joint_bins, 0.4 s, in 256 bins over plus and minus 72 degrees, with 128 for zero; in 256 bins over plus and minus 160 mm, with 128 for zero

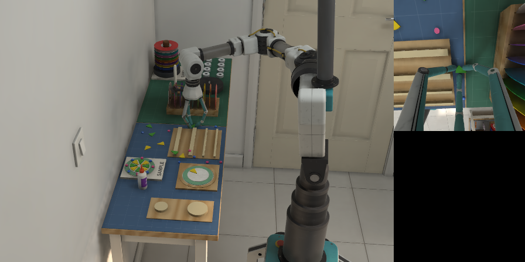R joints 76 64 -77 97 -100 86 -31, 525 -320 772, 1 0 -100, -45 -90 0, 19, tips 0 -15 199, 14 8 199, -14 8 199. Torso joints 269. Base. Camera 109 1666 2099, 16 -81 -56, -98 -20 0

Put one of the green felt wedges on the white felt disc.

128 128 128 128 128 128 128 3 128 134 127 123 125 127 133 126 127 128 128 128 128
